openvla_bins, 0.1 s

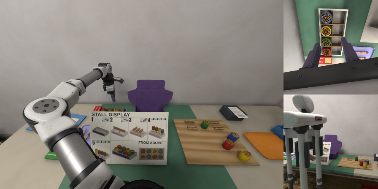R -207 24 699, 6 80 59, 27 56 -78, 48. Base. Camera 1481, 0 -81 -58

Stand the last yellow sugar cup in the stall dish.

127 118 112 127 127 130 111 128 128 128
